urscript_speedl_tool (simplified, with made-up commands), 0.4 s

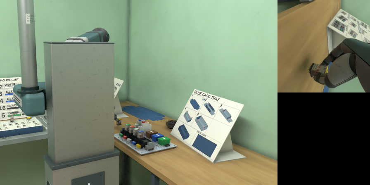R -119 508 1700, 62 72 32, -44 -2 90, 6, tips 15 32 124, 15 62 125, 7 45 63. Base. Camera 556, 0 19 98, 100 -2 0

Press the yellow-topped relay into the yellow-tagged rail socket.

speedl(in_tool([0.026, -0.001, 0.025, 0.00, -0.02, -0.02]), a=5)
rq_move(255)
set_thumb([0.000, 0.000, 0.000])
set_index([0.000, 0.000, 0.000])
set_middle([0.000, 0.000, 0.000])
set_base([0.000, 0.000, 0.000])
